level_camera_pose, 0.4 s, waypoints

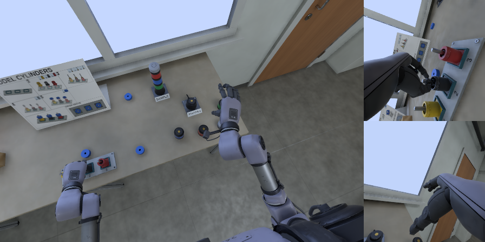R 150 561 313, -13 68 72, 24 -68 69, 96, tips 15 -12 123, 26 105 124, 5 106 125, -16 106 122, -40 102 103. L -479 755 58, -55 81 21, -8 20 -98, 7, tips 15 -32 124, 22 -63 126, 5 -45 62, -12 -43 56, -28 -40 51. Base. Camera 1685, 0 93 36, 100 0 0
R538640328487568572524432569096t500500500i500500500m500500500r500500500l500500500 L380689264445581521492520402007t500500500i500500500m500500500r500500500l500500500 B500500500

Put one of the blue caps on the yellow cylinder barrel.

R537640328 L380678264445581521492520402023t500511500i501490500m500502510r500503510l500502507
